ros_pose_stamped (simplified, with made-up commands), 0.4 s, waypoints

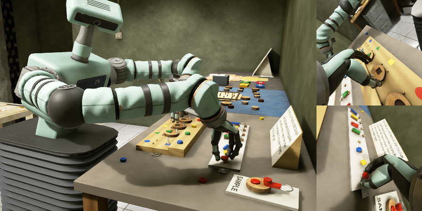R 699 -166 828, 0 0 -100, 67 74 0, 27, tips 13 19 104, 20 59 105, 5 59 105. L 506 46 857, 0 0 -100, 0 100 0, 61, tips 12 -2 104, 21 -76 105, 5 -76 105. Base. Camera 776 -846 1118, -35 91 -23, 93 37 1
right_pose: {position: {x: 0.6985, y: -0.1661, z: 0.8277}, orientation: {x: -0.360, y: -0.933, z: 0.000, w: 0.000}}
right_gripper: {position: 0.0274}
right_thumb: {thumb_x: 0.0127, thumb_y: 0.0192, thumb_z: 0.1042}
right_index: {index_x: 0.0197, index_y: 0.0592, index_z: 0.1054}
right_middle: {middle_x: 0.0049, middle_y: 0.0592, middle_z: 0.1054}
left_pose: {position: {x: 0.5062, y: 0.0464, z: 0.8571}, orientation: {x: 0.002, y: 1.000, z: -0.001, w: 0.002}}
left_gripper: {position: 0.0606}
left_thumb: {thumb_x: 0.0121, thumb_y: -0.0025, thumb_z: 0.1045}
left_index: {index_x: 0.0206, index_y: -0.0756, index_z: 0.1053}
left_middle: {middle_x: 0.0054, middle_y: -0.0758, middle_z: 0.1052}
base: {forward: 0.0000, left: 0.0000, turn_left: 0.000}

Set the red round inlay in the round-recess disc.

right_pose: {position: {x: 0.6986, y: -0.1662, z: 0.8278}, orientation: {x: -0.360, y: -0.933, z: 0.000, w: 0.000}}
right_gripper: {position: 0.0155}
right_thumb: {thumb_x: 0.0128, thumb_y: 0.0247, thumb_z: 0.1042}
right_index: {index_x: 0.0197, index_y: 0.0517, index_z: 0.1054}
right_middle: {middle_x: 0.0049, middle_y: 0.0517, middle_z: 0.1055}
left_pose: {position: {x: 0.5063, y: 0.0463, z: 0.8570}, orientation: {x: 0.002, y: 1.000, z: -0.001, w: 0.001}}
left_gripper: {position: 0.0607}
left_thumb: {thumb_x: 0.0123, thumb_y: -0.0018, thumb_z: 0.1045}
left_index: {index_x: 0.0205, index_y: -0.0759, index_z: 0.1053}
left_middle: {middle_x: 0.0053, middle_y: -0.0766, middle_z: 0.1052}
